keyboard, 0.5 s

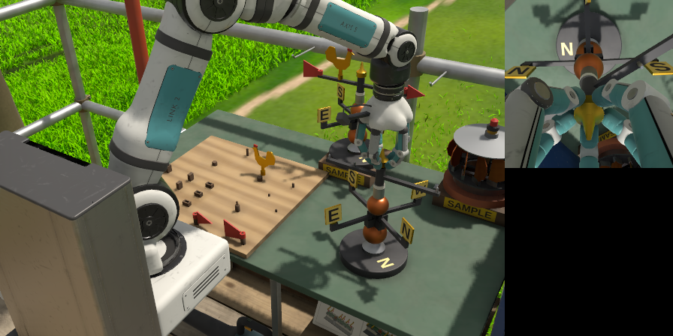R 245 628 989, 0 100 0, 57 0 82, 23, tips 0 -19 146, 18 -6 147, 12 16 146, -11 16 146, -19 -6 147. Base. Camera 901, -3 54 84, 100 5 0

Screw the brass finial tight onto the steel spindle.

> f1 s1 e57 x15
